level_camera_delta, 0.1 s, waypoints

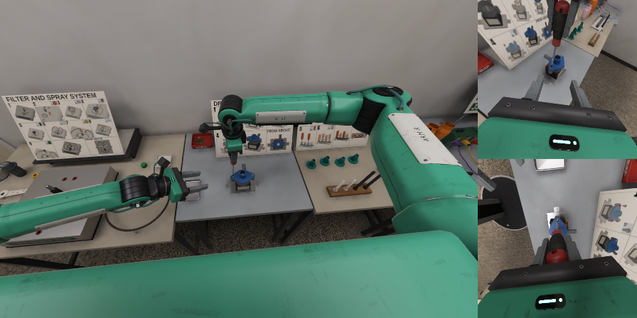R -21 521 410, 0 100 1, -19 -1 98, 33. L -139 551 319, 74 50 45, 53 -2 -85, 55. Base. Head -5 53. Camera 1621, 0 80 60, 100 0 0

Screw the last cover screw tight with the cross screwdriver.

R498499503500399500467 L500500499499500501500 B500500500 E499499
